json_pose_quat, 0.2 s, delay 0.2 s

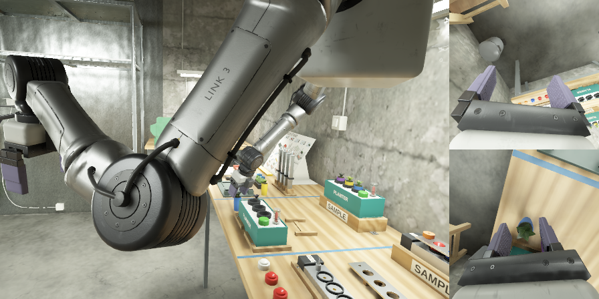R 396 -443 962, 36 -17 -92, -44 -90 0, 52. L 495 294 1194, 8 -7 -99, 10 -99 7, 94. Base. Camera -4 612 1345, 40 -90 -18, -91 -41 4
{"right": {"position": [0.396, -0.443, 0.962], "rotation": [0.045, 0.954, -0.220, 0.197], "gripper": 0.052}, "left": {"position": [0.495, 0.294, 1.194], "rotation": [0.035, 0.997, 0.051, 0.040], "gripper": 0.094}, "base": [0.000, 0.000, 0.000]}

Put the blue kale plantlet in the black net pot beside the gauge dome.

{"right": {"position": [0.397, -0.444, 0.949], "gripper": 0.029}}
